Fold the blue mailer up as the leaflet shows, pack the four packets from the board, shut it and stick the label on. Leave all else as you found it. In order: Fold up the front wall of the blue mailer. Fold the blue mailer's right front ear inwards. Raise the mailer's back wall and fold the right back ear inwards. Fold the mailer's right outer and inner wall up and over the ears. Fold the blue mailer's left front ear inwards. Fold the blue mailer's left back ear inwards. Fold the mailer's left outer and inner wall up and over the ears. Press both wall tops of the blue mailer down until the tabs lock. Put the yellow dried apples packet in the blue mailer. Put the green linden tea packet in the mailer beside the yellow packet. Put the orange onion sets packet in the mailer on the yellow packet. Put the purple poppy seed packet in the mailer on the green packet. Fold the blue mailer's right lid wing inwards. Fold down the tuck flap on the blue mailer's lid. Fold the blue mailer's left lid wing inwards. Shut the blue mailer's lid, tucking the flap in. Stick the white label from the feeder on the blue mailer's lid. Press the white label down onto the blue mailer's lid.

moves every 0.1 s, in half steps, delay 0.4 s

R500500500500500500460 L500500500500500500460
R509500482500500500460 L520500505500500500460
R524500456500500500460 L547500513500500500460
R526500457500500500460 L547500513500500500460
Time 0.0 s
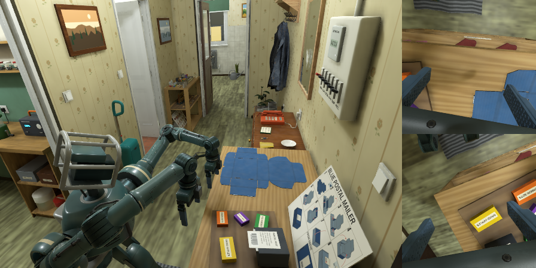C526 R479660414501600500537499593110e424619364 L503689496500600501537499593110e445639543

R513502479500500500460 L524500505500500500460
R499500497500500500460 L504500502500500500460
R498500499500500500460 L497500501501500498460
R500500500500500500460 L500500500501500498460
R500500500500500500460 L500500500500500500460
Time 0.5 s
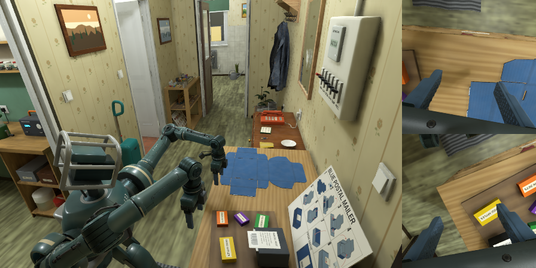C526 R483661407501600501537499593067e425621361 L511689498500600501537499593065e449637539

R499498502500500500460 L500500500500500500460
R500500500500500500465 L500500500500500500466
R500500500
hold
hold
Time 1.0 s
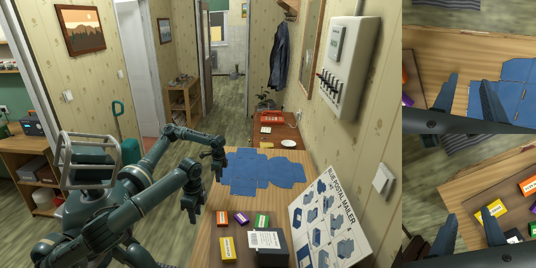C526 R483660407501600501537499593022e425621361 L511689498500600501537499593020e448637539

hold
R500496500 L500496500
R500484500e499482502 L500486500e500486500
R500470500e499466502 L500470500e499470502
R500458500e499458502 L500458500e500460500
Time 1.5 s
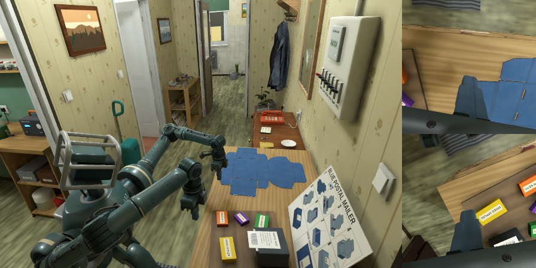C526 R483660407501600501537499593000e425621361 L511689498500600501537499593000e448637539

R500450500e500458504 L500450500e498456499
R500450500e500458504 L500450500e498456499
R500458500e501460503 L500456500e500460500
R500466500e501462498 L500464500e500462500
R502462501e502462501 L500464500e500460500
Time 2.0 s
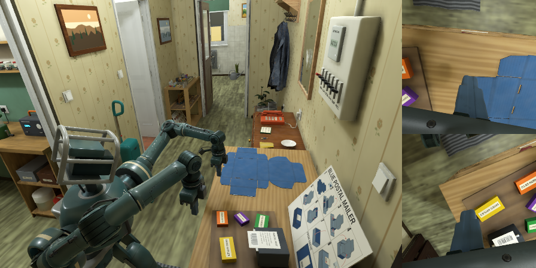C526 R483650406501600501537499593000e425613362 L511678498500600501537499593000e448629539

R500460500e502460501 L500462500e500460500
R500460500e500460500 L500460500e500460500
R500462500e500460500 L500462500e500462500
R500462500e500460500 L500462500e500462500
R500466500e501462498 L500464500e500464500
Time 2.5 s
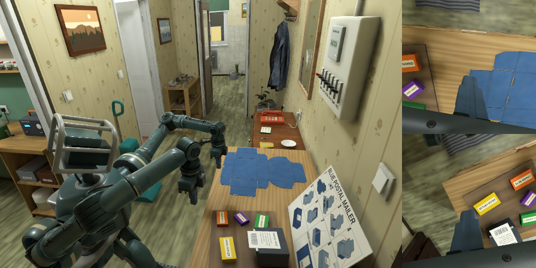C526 R483640407501600501537499593000e425602362 L511668498500600501537499593000e448617539

R500474500e503464495 L500472500e501466503
R500488500e503478495 Le501480503
hold
hold
hold
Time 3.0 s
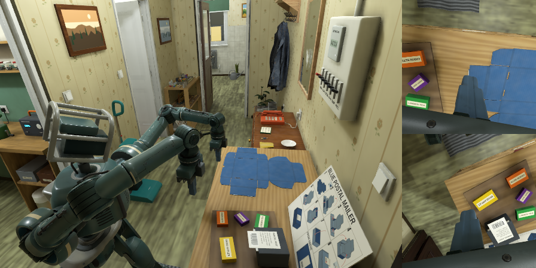C526 R483630407501600501537499593000e425591361 L511658498500600501537499593000e448607539

hold
hold
B500501500
B500503500
B500505501
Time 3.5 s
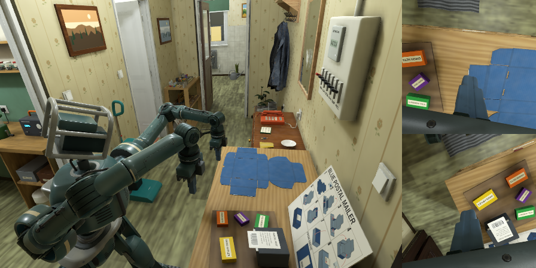C526 R483630407501600501537499593000e425590361 L511658498500600501537499593000e448606540

B500507501
B500509501
B500511501
B500514502
B500516502
B500518502
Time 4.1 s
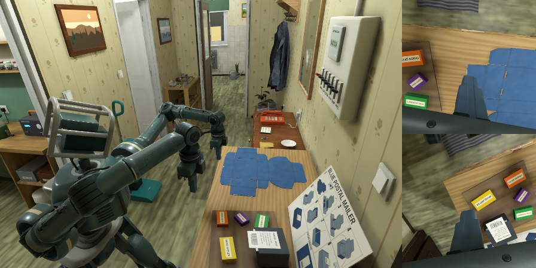C526 R484630410501600501536499593000e426590364 L512658501500600501537499593000e449606543

B500520503
B500521503
B500523503
B500525503
B500527504
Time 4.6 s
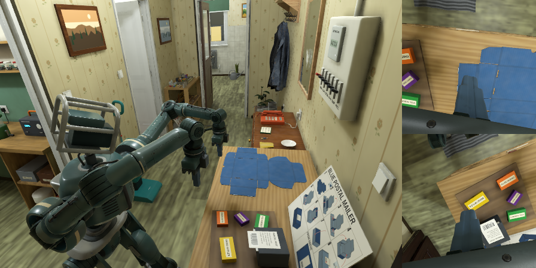C526 R487630418501600501536499593000e430590373 L514658510500600501536499593000e452606552

B500528504
B500530504
B500532504
B500533504
B500533504
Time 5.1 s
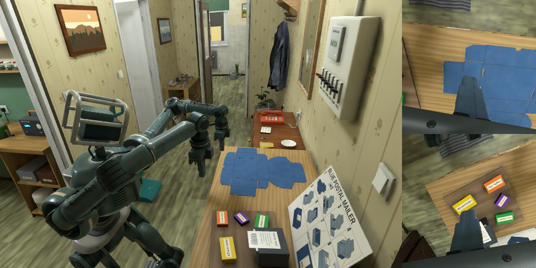C526 R493630434501600501534499594000e436590387 L518658526500600501535499594000e455606566

B500535505
B500536505
B500537505
B500537505
B500538505
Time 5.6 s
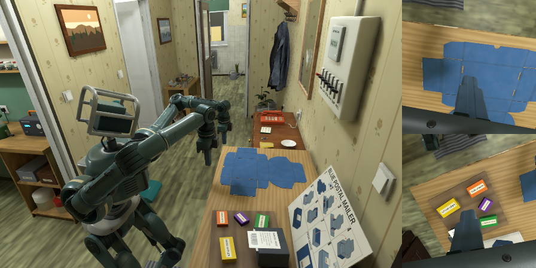C526 R499630452501600501533499594000e444590405 L524658545500600501533499594000e460606584

B500539505
B500540505
B500540505
B500540505
B500540505
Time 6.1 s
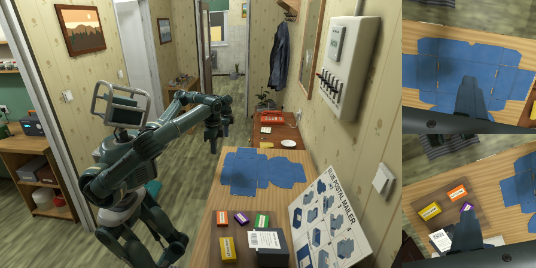C526 R506630474501600501531499595000e452590426 L529658568500600501531499595000e464606605

B500540505
B500540505
B500539505
B500539505
B500538505
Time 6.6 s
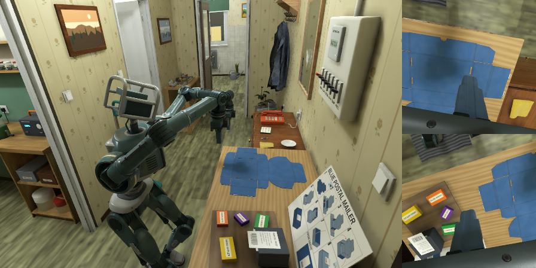C526 R514630498501600501529499596000e460590448 L534658591500600501529499596000e469606628

B500537505
B500537505
B500536505
B500535505
B499533504
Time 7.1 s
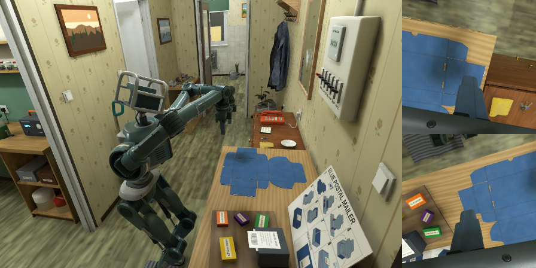C526 R520630520501600501527499596000e467590469 L539658614500600501528499596000e473606649

B499533504
B500531504
B501530504
B500528504
B500527504
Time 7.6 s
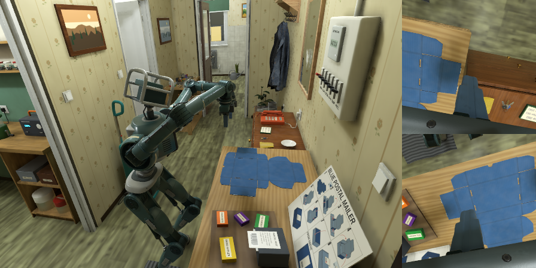C526 R525630541501600501526499597000e473590489 L542658635500600501526499597000e476606669

B500525503
B500523503
B500521503
B500519503
B500518502
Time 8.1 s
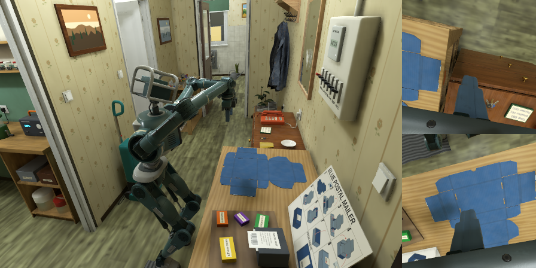C526 R529630557501600501524499597000e478590505 L545658652500600501524499597000e478606685

B500516502
B500513502
B500511501
B500509501
B500507501
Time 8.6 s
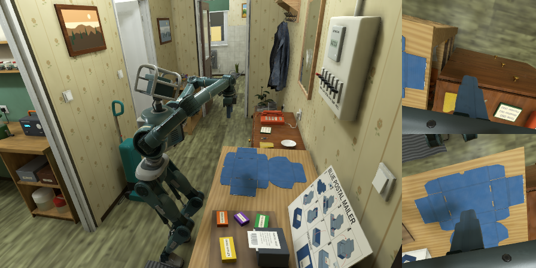C526 R532630568501600501523499597000e481590515 L547658662500600501524499597000e479606695

B500505501
hold
hold
hold
L500500500
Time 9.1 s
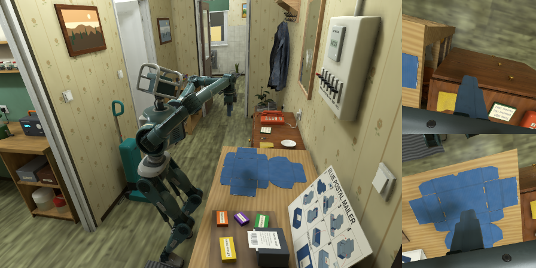C526 R533630573501600501523499597000e483590520 L548658668500600501523499597000e480606700

L500502504
L501502512498500499500
L501504521495500497500
L502508528493500496500e483518516
L501512534491500495500e480518517
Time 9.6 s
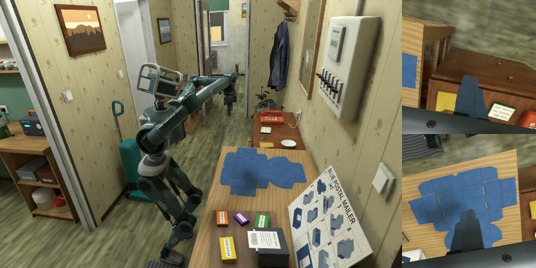C526 R533630574501600501523499597000e483590520 L548658668500600501523499597000e480607700

L502516537489500495500e480528521
L502524539487502495500e481540524
L502532541487504495500e481548524
L502540537485506495500e479554523
L505546530483508494500e483560520
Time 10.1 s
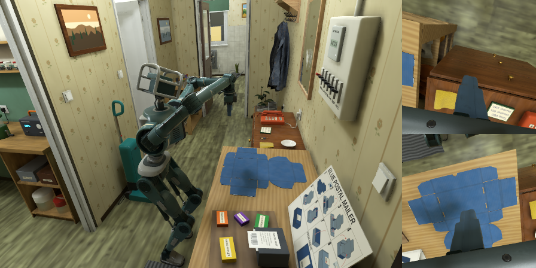C526 R533630574501600501523499597000e483590520 L548661676504600494523505597000e475612705

L508554520481512493500e489568517
L512564508481516493500e496574512
L518570491479520492500e507582504
L523572473480524490500e519586498
L528572454483530489500e526580489
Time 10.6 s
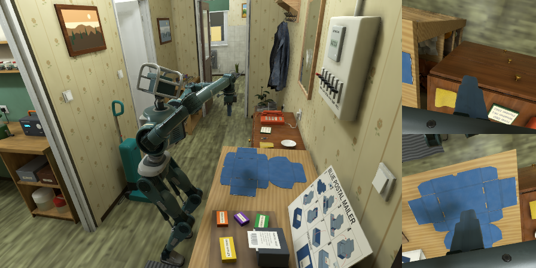C526 R533630574501600501523499597000e483590520 L549671685508598479529518594000e471628711

L537568431482536486500e540576478
L542562413485538486500e549570469
L544552395487542482500e561562459
L545538379489546481500e567548451
L545526371493550478500e574534443
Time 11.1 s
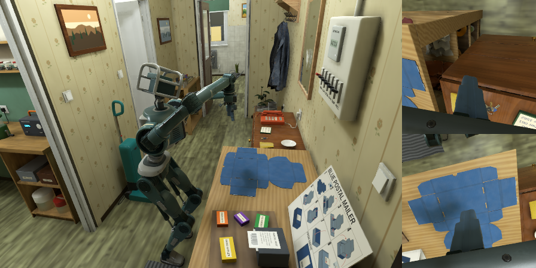C526 R533630574501600501523499597000e483590520 L555691677508591459553530579000e477651709

L544516365496550478500e575526435
L538510367502548479500e576512431
L533506378507544481500e574496430
L530504392515538483500e567482431
L527502406519532485500e562472431
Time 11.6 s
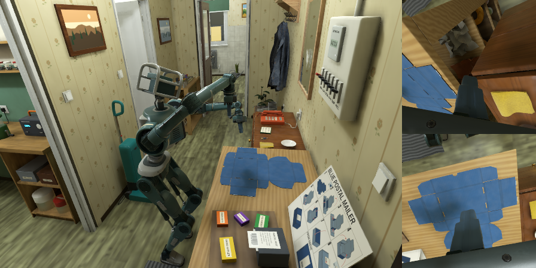C526 R533630574501600501523499597000e483590520 L569703642501585447588523540000e497663694

L525496419522530484500e554466433
L525492432524526483500e549458435
L525486446526522484500e541456438
L527480455524522483500e531458444
L527478464525520481500e526456448
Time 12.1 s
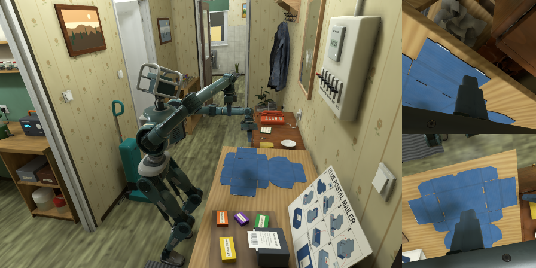C526 R533630574501600501523499597000e483590520 L576704615497591459599507510000e515658675

L525476472522516482500e520456456
L522474478520512483500e515462463
L522476484518510487500e511466465
L517478488515510488500e511472470
L513482493512506490500e507482481
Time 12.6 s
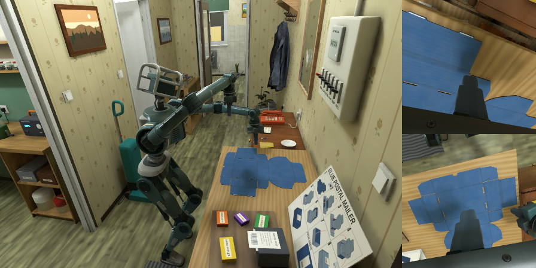C526 R533630574501600501523499597000e483590520 L584699602506598482599491488000e524646660

L509488496507504495500e503486486
L505494498504502497500
hold
hold
hold
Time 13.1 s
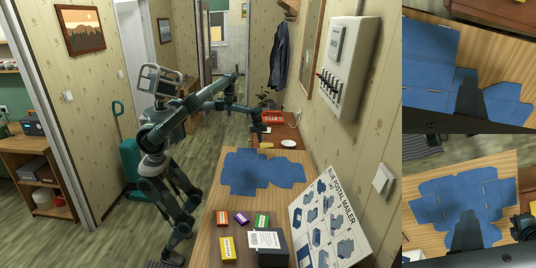C526 R533630574501600501523499597000e483590520 L589692598516599496596483477000e526639653

hold
R501500503502502501500
R502504510506504501500
R503506520512506499500
R505508525518510500500
R506508532523516503500e501506494
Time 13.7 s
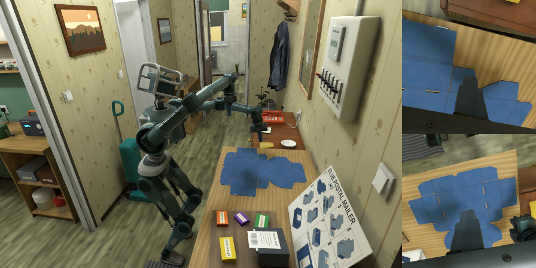C526 R533630574500600502524498597000e483590520 L589692598517598496596483477000e526639653

R507508539527520505500e500506496
R509506549531524505500e505508491
R511504553538528508500e507510486
R514498556543532513500e505512485
R518490558546538516500e508514484
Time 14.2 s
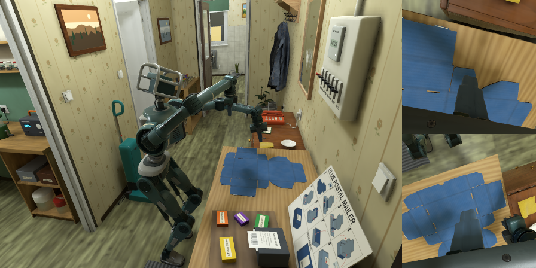C526 R535632582500598519535482592000e484592519 L589692598517598496596483477000e526639653

R523484561548544520500e507514481
R528476559553548524500e508516479
R536468552557552529500e507518477
R547462544558556536500e507520477
R558456532561560542500e509520478
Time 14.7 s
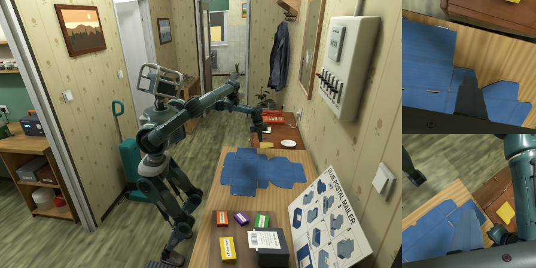C526 R540630599501580561570456557000e486595515 L589692598517598496596483477000e526639653

R568456516563562548500e508522475
R580460498563564552500e508524475
R591466479565568558500e508524475
R597478459566568560500e505524476
R601492437567570563500
